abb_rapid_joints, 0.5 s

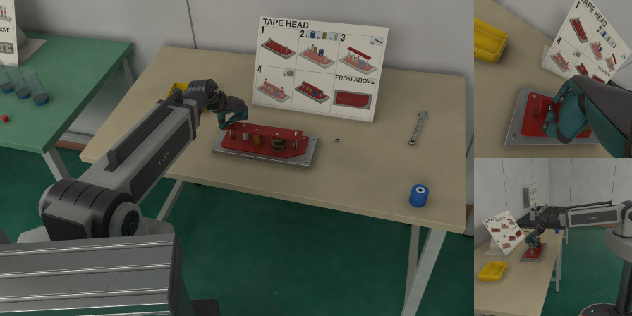R joints 22 81 22 -14 -47 26, 599 -244 88, -1 3 -100, 75 -66 -2, 6, tips 17 30 104, 18 65 105, 6 36 87, -9 31 79, -18 32 70. Torso joints 693. Base. Camera -508 -346 1058, 70 6 -71, -1 -100 -10
MoveAbsJ [22.2,80.6,22.5,-14.4,-47.4,26.2], vmax, fine, tool0;
g_MoveTo 5.5;
Set_thumb [17.5,30.2,103.9];
Set_index [18.1,65.3,105.2];
Set_middle [6.2,36.1,86.5];
Set_ring [-9.1,31.1,78.8];
Set_little [-17.8,32.2,69.9];
Set_torso [692.5];
Set_base [0.0,0.0,0.0];

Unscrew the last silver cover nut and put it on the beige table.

MoveAbsJ [13.1,81.8,105.0,-36.8,-84.6,95.8], vmax, fine, tool0;
g_MoveTo 5.1;
Set_thumb [17.7,30.1,104.2];
Set_index [18.0,64.3,105.1];
Set_middle [6.3,36.1,86.2];
Set_ring [-9.1,30.7,78.0];
Set_little [-17.6,32.5,70.8];
